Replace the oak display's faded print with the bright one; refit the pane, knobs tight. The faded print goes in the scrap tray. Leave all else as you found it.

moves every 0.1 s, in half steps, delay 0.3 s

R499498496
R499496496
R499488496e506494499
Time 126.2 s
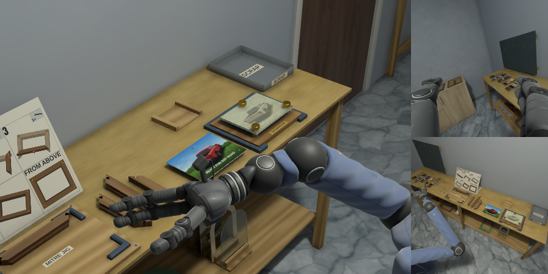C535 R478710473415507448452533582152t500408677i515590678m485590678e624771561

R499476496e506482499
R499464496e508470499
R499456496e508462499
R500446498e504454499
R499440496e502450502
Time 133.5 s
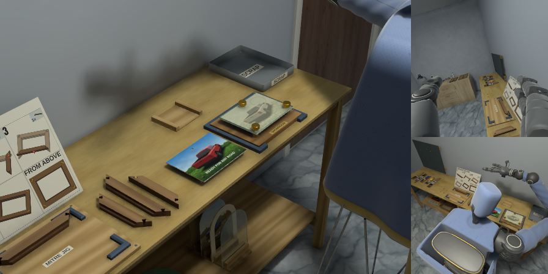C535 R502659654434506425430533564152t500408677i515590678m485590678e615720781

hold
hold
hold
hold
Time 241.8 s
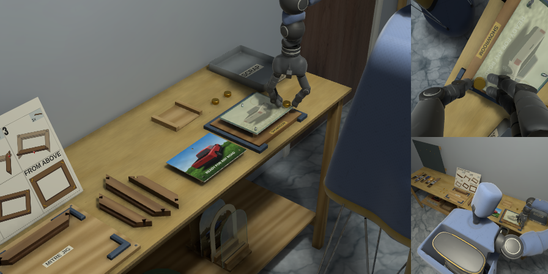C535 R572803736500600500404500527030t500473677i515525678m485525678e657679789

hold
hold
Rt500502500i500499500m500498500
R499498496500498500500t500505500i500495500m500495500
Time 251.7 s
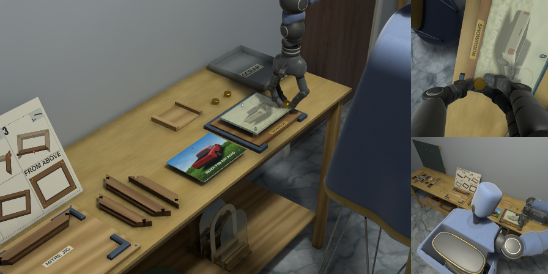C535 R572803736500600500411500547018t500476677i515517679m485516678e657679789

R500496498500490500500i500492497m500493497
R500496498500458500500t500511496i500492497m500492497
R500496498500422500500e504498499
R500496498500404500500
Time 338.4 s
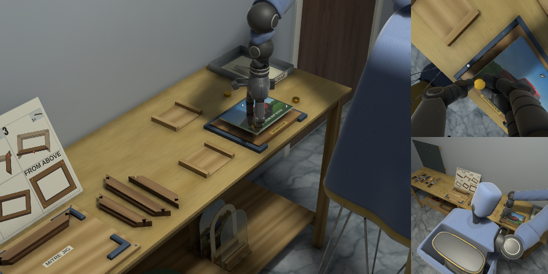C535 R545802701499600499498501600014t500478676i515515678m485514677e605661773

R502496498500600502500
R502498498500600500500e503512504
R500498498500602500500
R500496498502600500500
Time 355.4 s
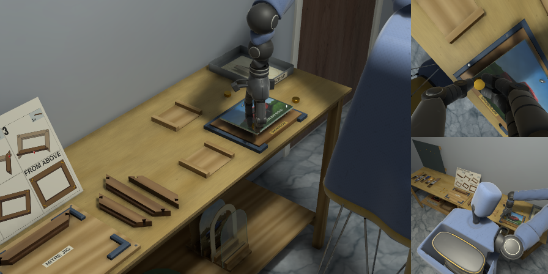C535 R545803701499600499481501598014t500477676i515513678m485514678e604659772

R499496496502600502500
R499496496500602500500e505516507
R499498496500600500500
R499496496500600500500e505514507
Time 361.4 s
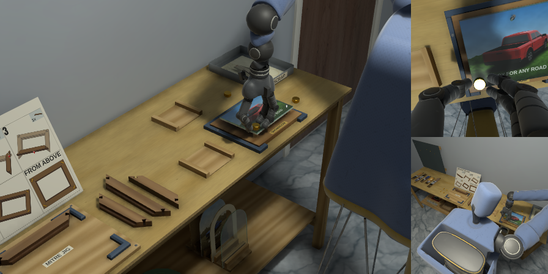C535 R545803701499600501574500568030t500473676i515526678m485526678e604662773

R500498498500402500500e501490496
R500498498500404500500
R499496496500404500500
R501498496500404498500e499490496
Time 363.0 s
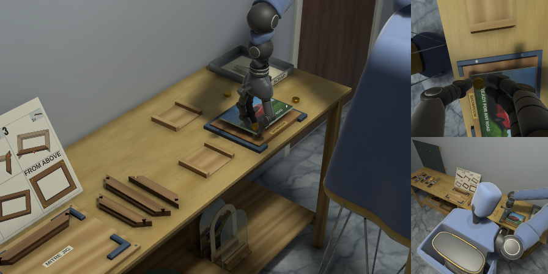C535 R545803701499600499435500576024t500475676i515522678m485522678e603656770

Ri500495500m500495500
R500498498502504500500i500499500m500495500
Rt500502499i500499499m500498499
R501498496500502500500t500509497i500494497m500495497
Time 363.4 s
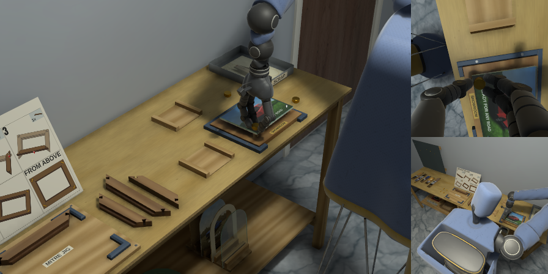C535 R545803701499600499437501578020t500475676i515517678m485517678e603656771

R501498496500508500500t500514495i500490496m500491495
R502496498500542500500t500512496m500490496
R500496498500576500500m500490496e508512509
R502496498500594500500t500511496i500491497m500489496
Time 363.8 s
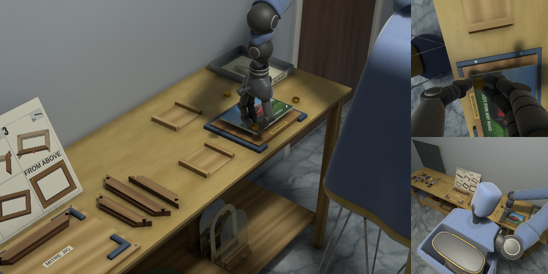C535 R545803701500600499438500579018t500475676i515516678m485515678e603656770

R501496496500598502500t500513495i500490496m500488495
R501496496500598502500t500516494i500488495m500487495e505514507
R500496498500598500500t500516494i500487495m500486495
R499496496500598500500
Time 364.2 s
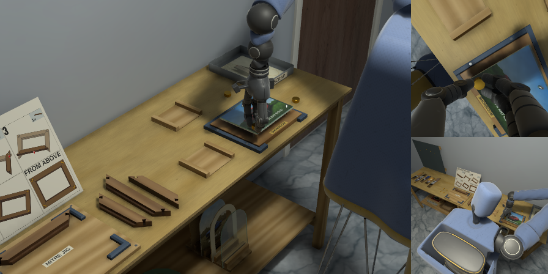C535 R545803701499600499471501596014t500477676i515514677m485514677e604658771

R499496496500598500500m500486494e505514507
R502496498500598500500
R502496498500598500500
R499496496500598500500e505516507
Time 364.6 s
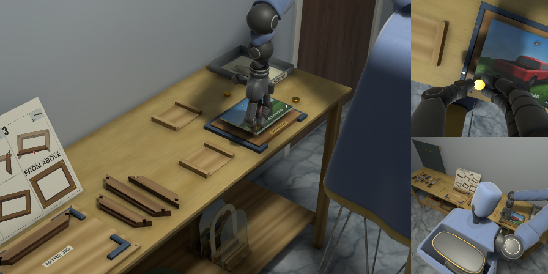C535 R545803701499600500548500587013t500478675i515513677m485514678e604662773

R499496496500598500500
R499496496502596502500e503510506
R500496498502596502500
R500496498500598500500e505512505
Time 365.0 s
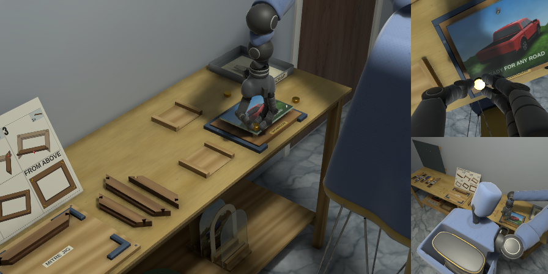C535 R545803701500600500590500543013t500478676i515513677m485514677e604664774

R500496498500600500500
R500496498500598500500
R500496498500598500500e507516507
R500496498500598502500
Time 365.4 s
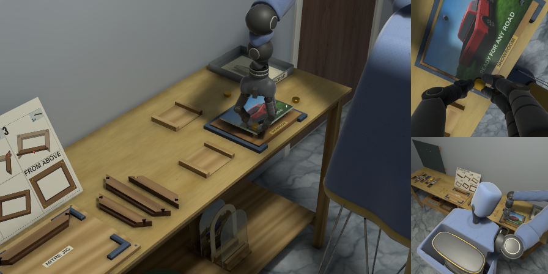C535 R545803701500600501594500465013t500478676i515513677m485514677e604667774

R502496498500598502500e509514506
R502496498500598500500
R502496498500598500500e507516505
R500496498500598500500
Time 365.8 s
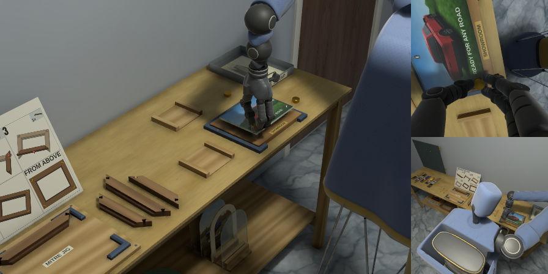C535 R545803701501600500548500412013t500478676i515513677m485514677e605670775

R502496498500596500500e509514506
R502496498500598500500
R502496498500598500500e509512505
R500496498500598500500
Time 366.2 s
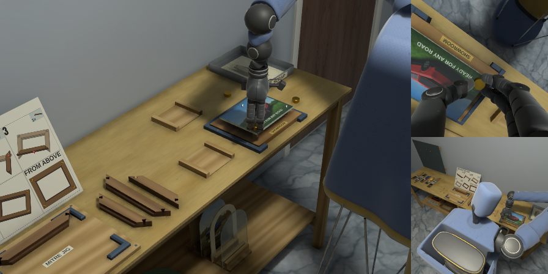C535 R545803701501600500479500402013t500478676i515513677m485514677e606672777

R502496498502598500500
R502496498502598500500e507514507
R502496498500598500500
R500496498500598500500e512512508
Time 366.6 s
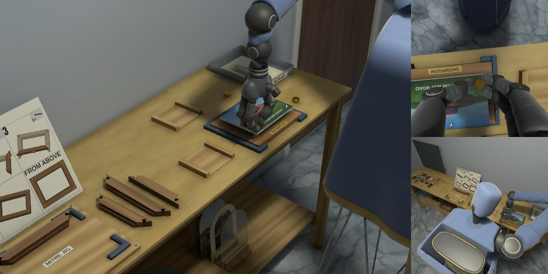C535 R545803701501600499421500439013t500478676i515513677m485514677e608675778

R500496500500596500500
R500496500502568500500i500491496m500483494
R502498502502530500500
Ri500494497m500482493
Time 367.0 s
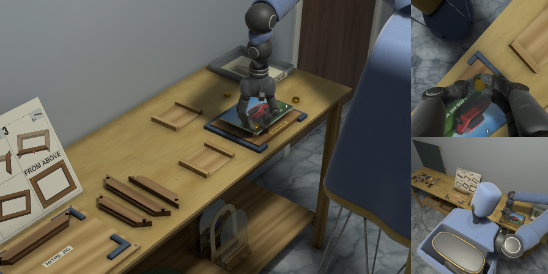C535 R545803700500600498400500505012t500479675i515511677m485516678e608678779

hold
Rt500513495i500495498m500484494
Rt500506498i500498499m500493498
R502498502500498500500t500499500i500501500m500501500
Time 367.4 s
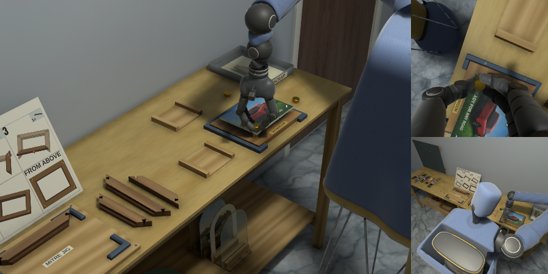C535 R545803700500600499406500534012t500479675i515509676m485517678e608679779

Rt500498500i500502500m500502500
R502496502500498500500t500497500i500503500m500503500
R502478502500492500500t500496500i500504500m500503500e510482500
R500454502502482502500t500489500i500518500m500513499e514464500
R496442521512458512500i500521500e529454503
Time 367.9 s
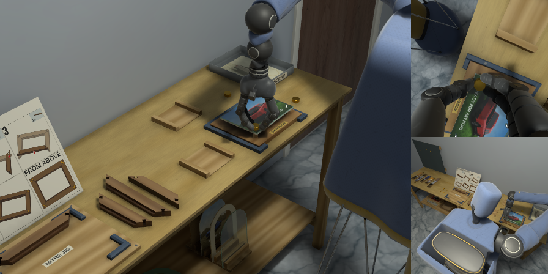C535 R545803700500600499406500533016t500477676i515511677m485519679e609679779

R490448544523432524500t500495501i500516501m500509500e548460508
R483460566534418531500i500507501e564474517
R479470579540420533500i500501501e579492523
R476478583543426527500e580512526
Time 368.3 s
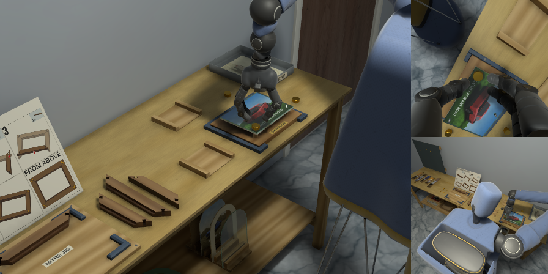C535 R544794704494600504401493512040t500467676i515529677m485530678e611673779

R476482583546430516500i500499500e573516524
R475488579544434506500
R475492578538438495500
R475494578534440486500
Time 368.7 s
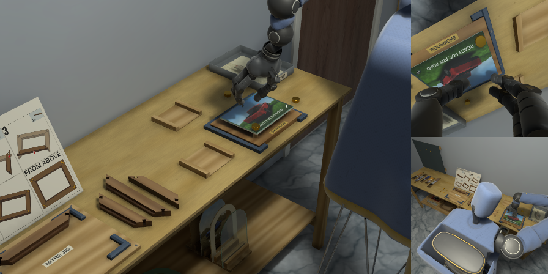C535 R539788721467592520414479454042t500467677i515532678m485532678e626669783

R475498578527440479500e551508511
R475504576519440472500e538502508
R474504574513442469500e521498502
R474510574506440464500e497482494
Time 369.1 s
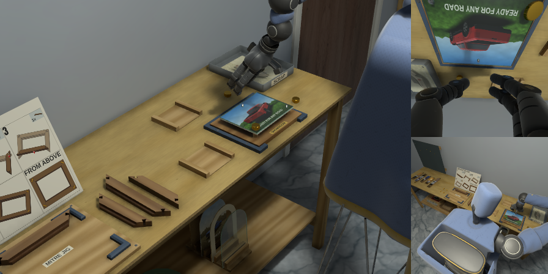C535 R534787738461588526444500417042t500467677i515532678m485532678e638672786

R473512576497438460500e476476490
R471516576490436457500
R472532574486438456500
R475550565485444460500
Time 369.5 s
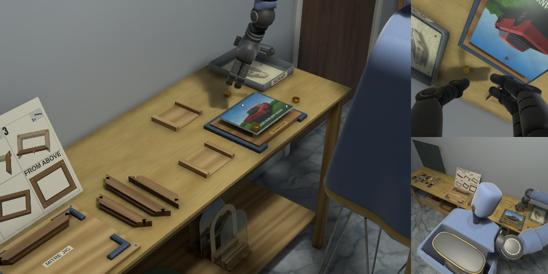C535 R529790755474595518486514402042t500467677i515532678m485532678e641670786

R483554540490466477500
R494550513497486492500e462524494
R504534499e484518499
R503518495e492518501
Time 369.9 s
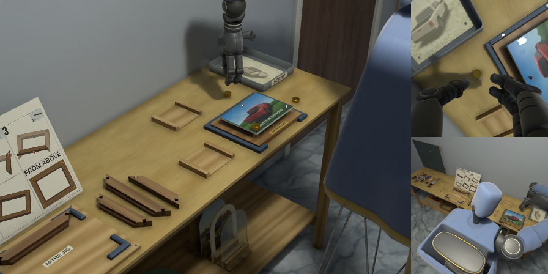C535 R524797768496600502527503404042t500467677i515532678m485532678e627669783

R501510496e494514501
R499508496e494514501
Re496508501
hold
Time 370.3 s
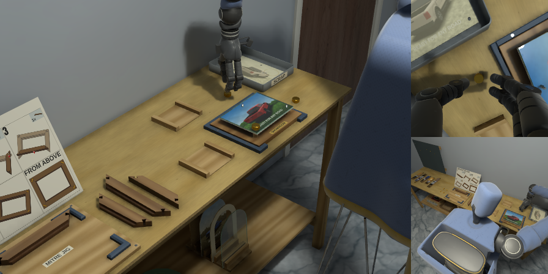C535 R524805770500600500533500406042t500467677i515532678m485532678e622673782

R502496498
hold
hold
R500500498
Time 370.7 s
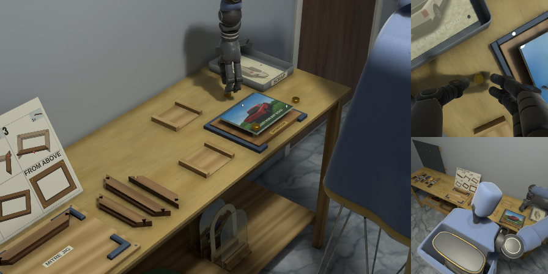C535 R524807770500600500533500406042t500467677i515532678m485532678e622673782

R498516500
R496530503
R498534502
R500526500
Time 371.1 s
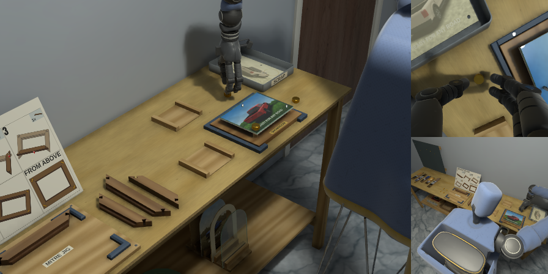C535 R524807770499600500533500406042t500467677i515532678m485532678e622673782

R502514500
R500502498
hold
hold
